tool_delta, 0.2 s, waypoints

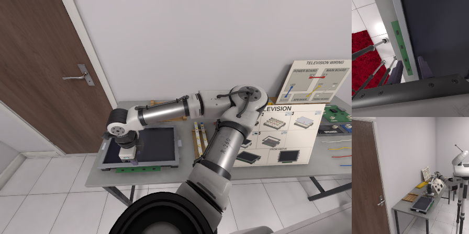R -168 513 262, 0 100 0, -4 0 100, 40. Base. Camera 626, 0 72 70, 100 0 0

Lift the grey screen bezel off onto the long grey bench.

R500500530 B499500500
